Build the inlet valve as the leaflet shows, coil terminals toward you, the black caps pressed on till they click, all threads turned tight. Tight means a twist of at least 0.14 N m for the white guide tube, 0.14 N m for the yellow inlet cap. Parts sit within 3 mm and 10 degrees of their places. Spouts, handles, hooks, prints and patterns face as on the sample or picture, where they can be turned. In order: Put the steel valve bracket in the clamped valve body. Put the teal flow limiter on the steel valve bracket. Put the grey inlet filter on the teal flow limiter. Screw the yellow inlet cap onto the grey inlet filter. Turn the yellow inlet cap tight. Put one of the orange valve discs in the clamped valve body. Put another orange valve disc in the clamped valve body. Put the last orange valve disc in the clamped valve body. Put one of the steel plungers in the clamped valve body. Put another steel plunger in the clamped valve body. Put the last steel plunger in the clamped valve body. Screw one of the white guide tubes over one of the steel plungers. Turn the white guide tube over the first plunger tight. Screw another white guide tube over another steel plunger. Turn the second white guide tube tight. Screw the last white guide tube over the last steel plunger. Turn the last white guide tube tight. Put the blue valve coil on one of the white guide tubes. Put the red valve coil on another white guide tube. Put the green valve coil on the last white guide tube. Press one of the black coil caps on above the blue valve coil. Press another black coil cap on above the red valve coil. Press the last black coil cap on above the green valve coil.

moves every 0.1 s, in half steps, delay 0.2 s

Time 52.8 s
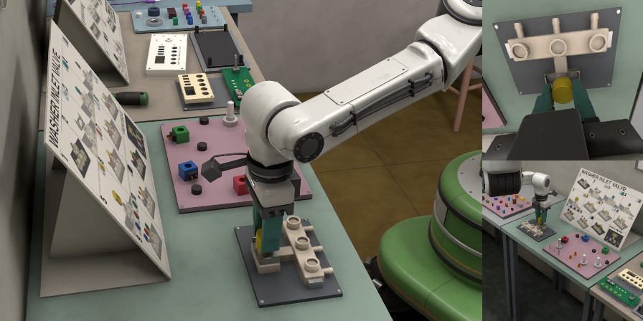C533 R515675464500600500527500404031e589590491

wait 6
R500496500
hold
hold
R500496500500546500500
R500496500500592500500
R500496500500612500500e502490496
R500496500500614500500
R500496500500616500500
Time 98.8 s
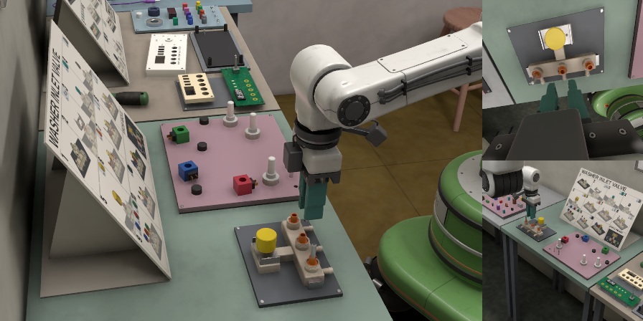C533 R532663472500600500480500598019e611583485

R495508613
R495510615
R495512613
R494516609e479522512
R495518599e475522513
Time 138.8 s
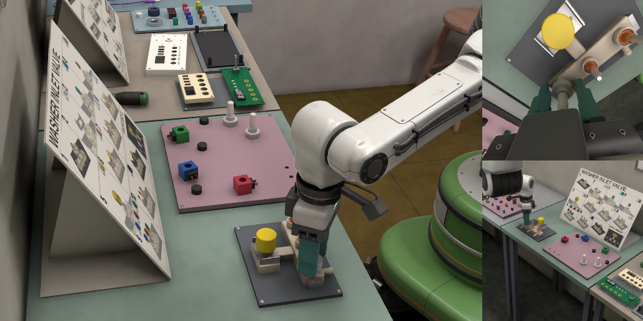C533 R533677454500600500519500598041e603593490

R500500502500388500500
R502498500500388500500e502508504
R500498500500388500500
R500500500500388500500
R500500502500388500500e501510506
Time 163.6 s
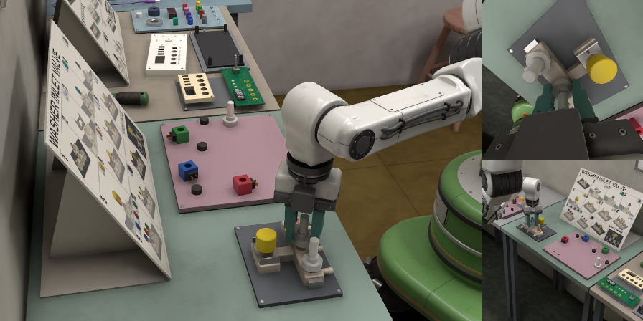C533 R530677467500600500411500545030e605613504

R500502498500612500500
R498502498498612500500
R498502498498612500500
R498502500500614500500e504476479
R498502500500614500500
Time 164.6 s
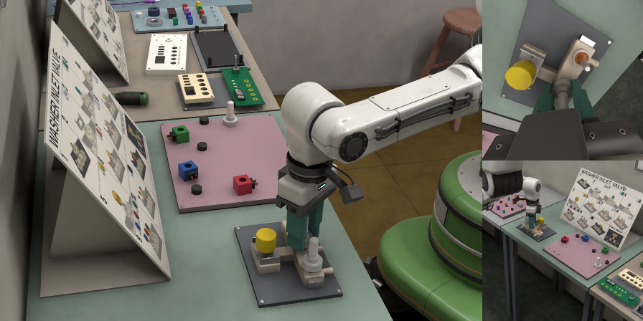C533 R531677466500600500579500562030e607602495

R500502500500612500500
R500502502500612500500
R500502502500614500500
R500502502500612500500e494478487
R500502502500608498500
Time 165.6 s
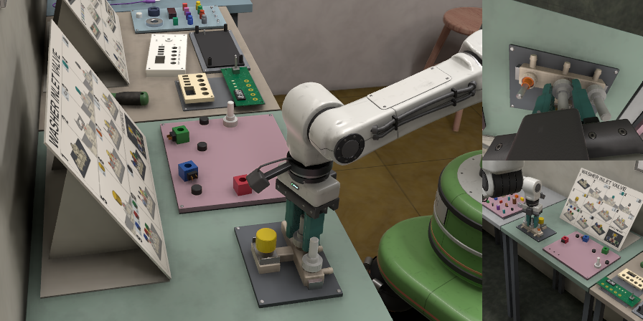C533 R530677467500600500554500416030e606594490

R500498500500500500500
hold
R500498500500492500500
R500500500500456500500
R500500502500416500500
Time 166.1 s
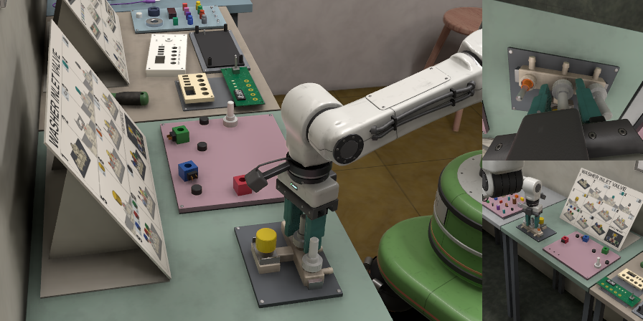C533 R530677466500600500554500416040e606594490

R502498500500394500500
R500498500500390500500e503514508
R500500500500390500500
R500500500500390500500
R500500502500390500500
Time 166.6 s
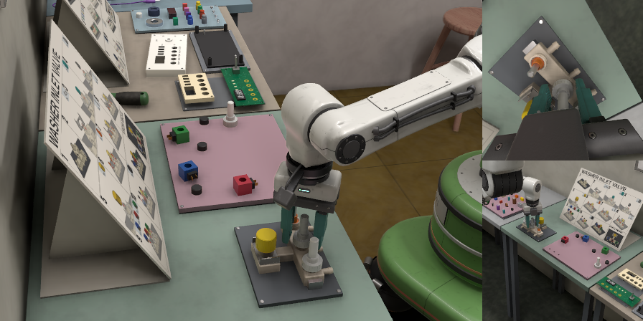C533 R530677466500600500599500490040e606598492

R500498500498390500500e501514510
R500500500500390498500
R500498500500390500500
R500500502500392500500
R500498500500392500500
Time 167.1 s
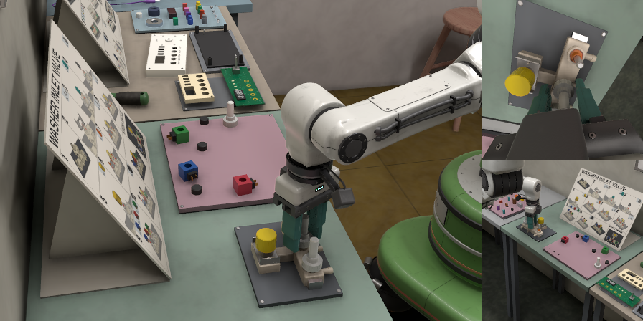C533 R530677467500600500563500578040e606603496

R500500500500390500500e497516512
R500500500500390500500
R502500502500390498500
R500498502500390498500
R500500500500390500500
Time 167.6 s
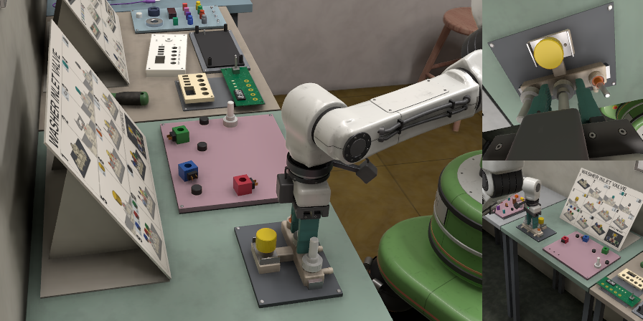C533 R530677466500600500469500595040e606608500

R500500498498390500500e496518515
R500500500500390500500
R500498502500390500500
R500498502500390500500
R500498500500392500500e492514517
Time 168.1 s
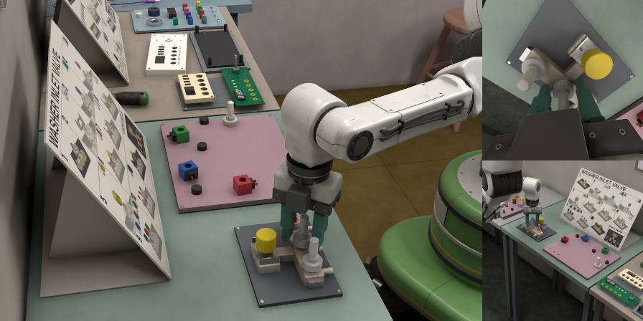C533 R530677467500600500403500526040e604614505

R500500500500392500500
R500500500500390500500
R500500500500390500500
R500498500500390498500e490514517
R500498502498390498500
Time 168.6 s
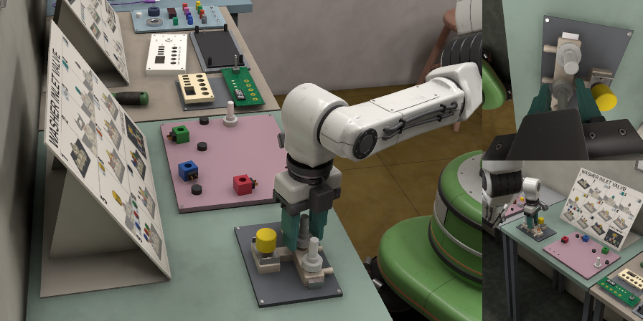C533 R530677466500600500425500433040e601618510

R500500500498390500500
R500500500500390500500e490510517
R500500500500392500500
R500498500500392500500
R500500502500398500500
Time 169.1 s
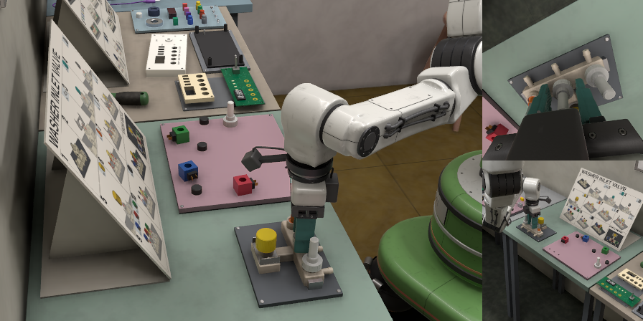C533 R530677466500600500515500401040e598621515

R500498500498434500500
R500500500498474500500
hold
R500498500500500500460
hold
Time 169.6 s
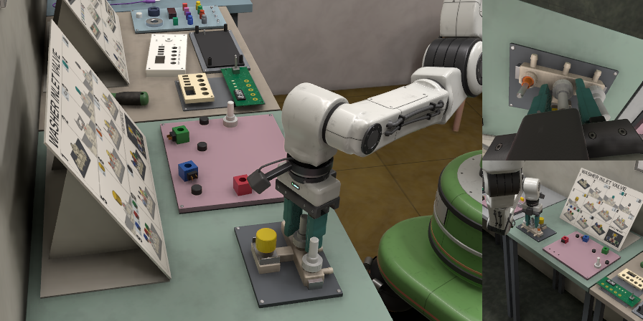C533 R530677466500600500560500420040e597623518

hold
R500500500
hold
R500500500
hold
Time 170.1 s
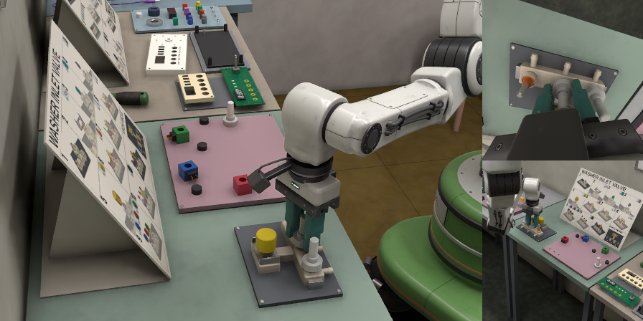C533 R530677467500600500560500420031e597623518

hold
R500500500500546500500e509492487
R500500500500592500500
R500500500500614500500
R500500500500614500500
R500500500500614500500e513484476
R500500500500614500500
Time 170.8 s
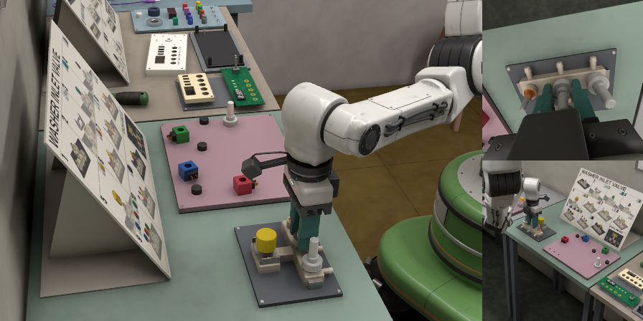C533 R530677467500600500502500400031e599621514

R500500500500614500500
R500500500500614498500
R500500500500614500500e511480475
R500500500500614500500
R500500500500614500500
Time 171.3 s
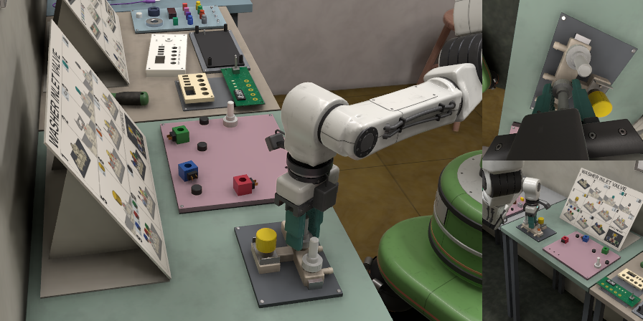C533 R530677467500600500415500447031e603617509

R500500500500616500500
R500500500500616500500e507478475
R500500500500614500500
R500500500500614500500
R500500500500614500500
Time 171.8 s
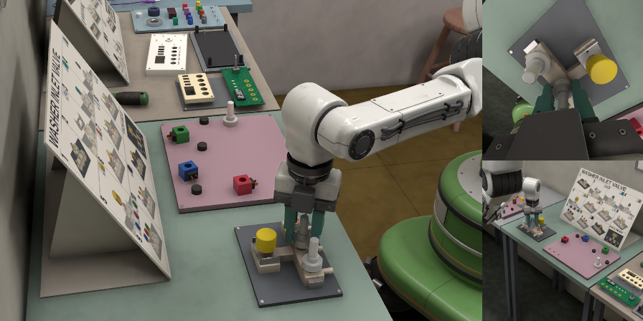C533 R530677467500600500411500546031e605612503

R500500500500614500500e504476479
R500500500500614500500
R500500500500614500500
R500500500500614500500
R500500500500614500500e502476482
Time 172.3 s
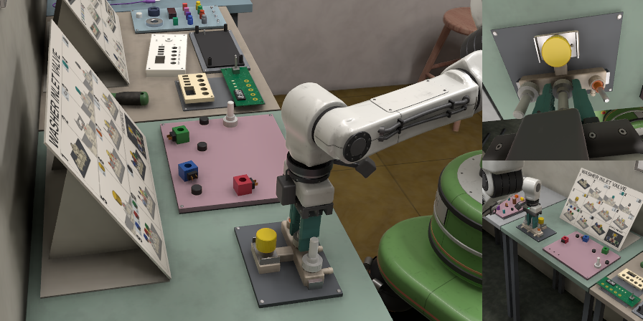C533 R530677467500600500494500600031e606606498

R500500500500614500500
R500500500500616500500
R500500500500616500500
R500500500500614500500
R500500500500614500500e498478484
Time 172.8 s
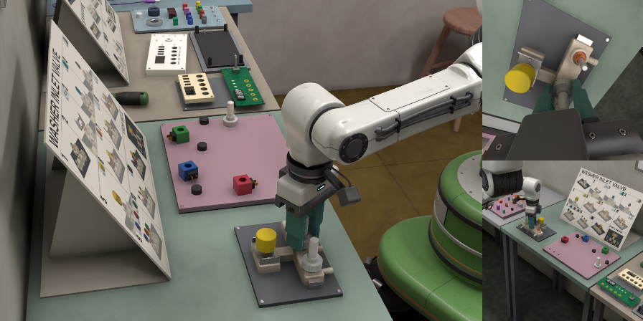C533 R530677467500600500583500556031e607601495

R500500500500614500500
R500500500500614500500
R500500500500614500500
R500500500500610500500
R500500500500586500500e497482490
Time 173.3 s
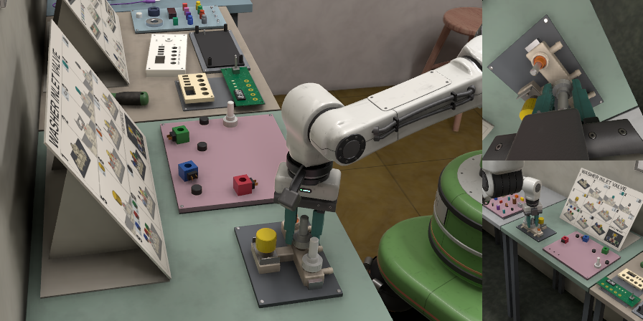C533 R530677467500600500591500458031e606596491

R500500500500558500510
R500500500500530500500
hold
hold
R500498500500492500500
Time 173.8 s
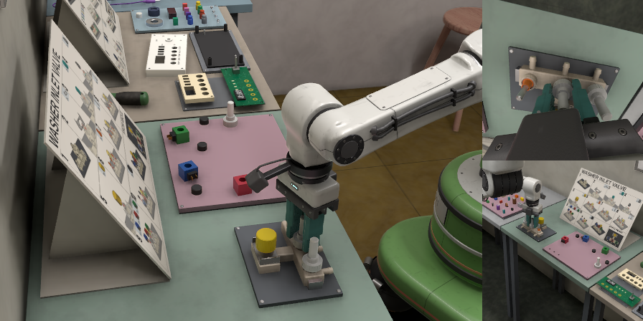C533 R530677467500600500554500416036e606594490

R500498500500456500500
R500500500500416500500
R500500502500394500500
R500498500498390500500
R500498500498390500500e501512508
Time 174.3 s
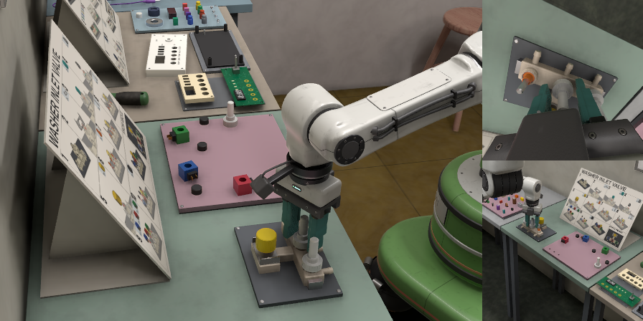C533 R530677466500600500582500443041e606597492

R500500500500390500500
R500500500500390500500
R500500502500390500500
R500498502500390500500
R500500500500390500500e499516510
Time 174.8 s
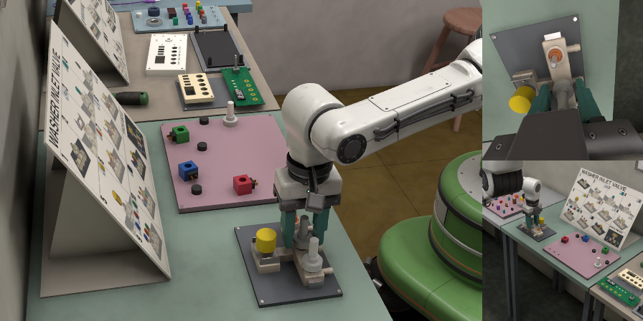C533 R530677466500600500592500538041e607601495

R500500500500390500500
R500498500500390500500
R500498502500390500500
R500500500500390500500e495516513
R500500500500390500500
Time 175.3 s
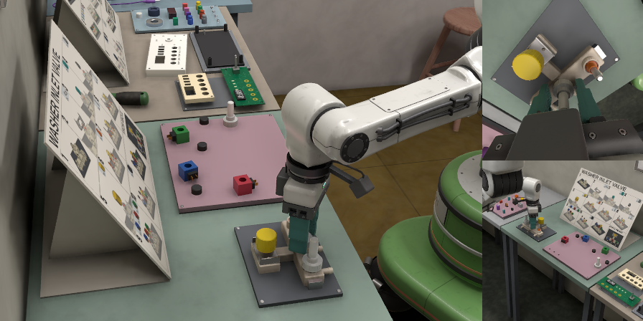C533 R530677467500600500518500598041e606606498

R500500500500390500500
R500500502500390500500
R500500500500390500500
R500498500500390500500e494516515
R500500500500392500500
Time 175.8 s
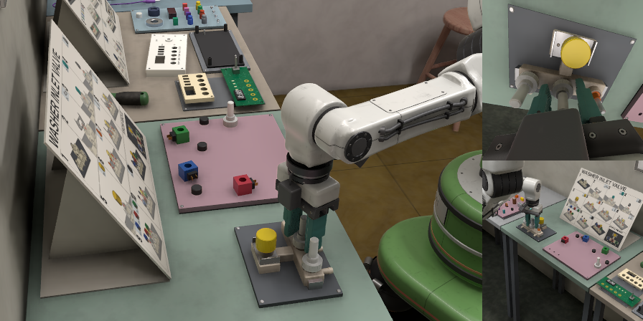C533 R530677467500600500427500569041e605612503

R500498500500392500500
R500500502500390500500
R500500500500390500500e490514517
R500500500500390500500
R500498500500390500500
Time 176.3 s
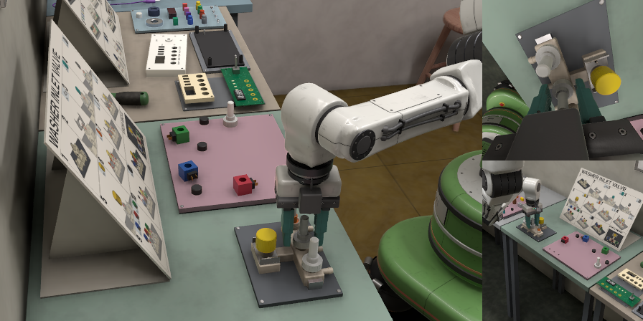C533 R530677467500600500403500477041e603616508

R500500502500390500500
R500500500500390498500e490514515
R500500500500390498500
R500498500500390500500
R500498502498390500500
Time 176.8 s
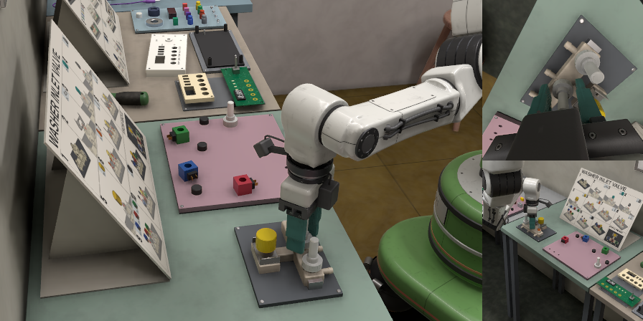C533 R530677467500600500467500406041e600620513

R500500500498390500500e490510517
R500500500500398500500
R502500498500434500500
hold
hold
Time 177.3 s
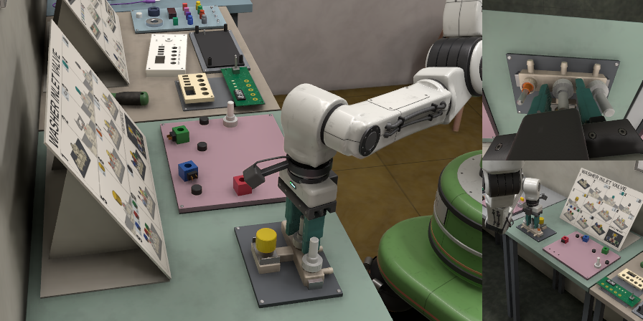C533 R530677466500600500557500418041e597623517

R500498500500500500460
hold
hold
hold
hold
hold
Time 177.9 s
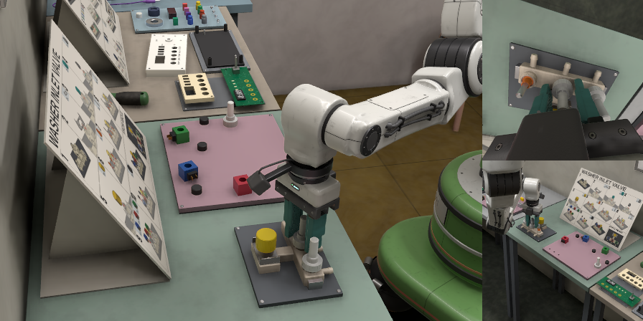C533 R530677467500600500561500421031e597623517

hold
hold
R500500500500546500500
R500500500500592500500
R500500500500612500500e516488480
R500500500500614500500
